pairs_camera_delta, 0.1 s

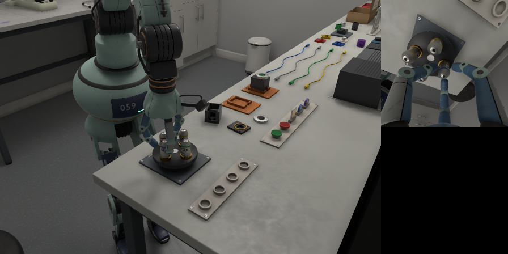R -63 40 787, -1 85 52, -65 39 -65, 35, tips 0 -25 146, 22 13 146, -22 13 146. Base. Camera 529, 0 -85 -53

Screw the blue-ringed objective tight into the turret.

position x=+0 y=+0 z=+0 rotation rx=+0.1 ry=-22.9 rz=-14.2 grip=-1 thumb thumb_x=+0 thumb_y=+1 thumb_z=+0 index index_x=+0 index_y=-1 index_z=+0 middle middle_x=+0 middle_y=+0 middle_z=+0 | base forward=+0 left=+0 turn_left=+0.0
